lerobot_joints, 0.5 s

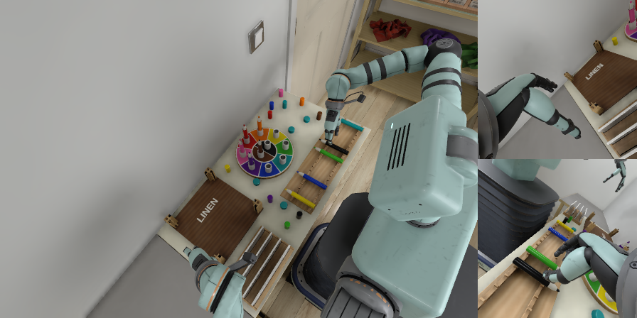R joints 39 94 -43 120 -72 76 94, 333 -280 831, -28 2 -96, -3 100 3, 21, tips 13 16 104, 13 63 105, 5 37 62. L joints -1 94 39 138 112 -96 80, 396 328 1006, 0 0 -100, -100 0 0, 81, tips 13 10 103, 18 -89 104, 3 -90 105. Torso joints 167. Base. Camera 223 294 1684, 37 -32 -87, -80 -59 -12
{"right_j1.pos": 39.4, "right_j2.pos": 93.7, "right_j3.pos": -43.5, "right_j4.pos": 119.7, "right_j5.pos": -72.4, "right_j6.pos": 75.6, "right_j7.pos": 94.3, "right_grip.pos": 27, "right_thumb_x.pos": 13.1, "right_thumb_y.pos": 15.9, "right_thumb_z.pos": 104.5, "right_index_x.pos": 13.1, "right_index_y.pos": 63.1, "right_index_z.pos": 105.3, "right_middle_x.pos": 4.8, "right_middle_y.pos": 36.7, "right_middle_z.pos": 62.1, "left_j1.pos": -0.6, "left_j2.pos": 93.7, "left_j3.pos": 38.9, "left_j4.pos": 137.6, "left_j5.pos": 112.2, "left_j6.pos": -96.4, "left_j7.pos": 79.8, "left_grip.pos": 100, "left_thumb_x.pos": 12.8, "left_thumb_y.pos": 10.4, "left_thumb_z.pos": 103.3, "left_index_x.pos": 17.8, "left_index_y.pos": -89.1, "left_index_z.pos": 104.2, "left_middle_x.pos": 3.4, "left_middle_y.pos": -89.5, "left_middle_z.pos": 105.2, "t1.pos": 166.9, "forward.pos": 0.0, "left.pos": 0.0, "turn_left.pos": 0.0}

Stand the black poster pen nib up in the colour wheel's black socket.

{"right_j1.pos": 41.6, "right_j2.pos": 85.8, "right_j3.pos": -50.0, "right_j4.pos": 110.9, "right_j5.pos": -77.5, "right_j6.pos": 85.8, "right_j7.pos": 95.4, "right_grip.pos": 27, "right_thumb_x.pos": 13.2, "right_thumb_y.pos": 15.7, "right_thumb_z.pos": 104.5, "right_index_x.pos": 13.1, "right_index_y.pos": 63.3, "right_index_z.pos": 105.2, "right_middle_x.pos": 4.8, "right_middle_y.pos": 36.8, "right_middle_z.pos": 62.3, "left_j1.pos": -0.7, "left_j2.pos": 93.6, "left_j3.pos": 39.1, "left_j4.pos": 137.7, "left_j5.pos": 112.3, "left_j6.pos": -96.5, "left_j7.pos": 79.8, "left_grip.pos": 100, "left_thumb_x.pos": 12.8, "left_thumb_y.pos": 10.4, "left_thumb_z.pos": 103.3, "left_index_x.pos": 17.8, "left_index_y.pos": -89.1, "left_index_z.pos": 104.2, "left_middle_x.pos": 3.4, "left_middle_y.pos": -89.5, "left_middle_z.pos": 105.2, "t1.pos": 166.9, "forward.pos": -0.1, "left.pos": 0.0, "turn_left.pos": 0.0}
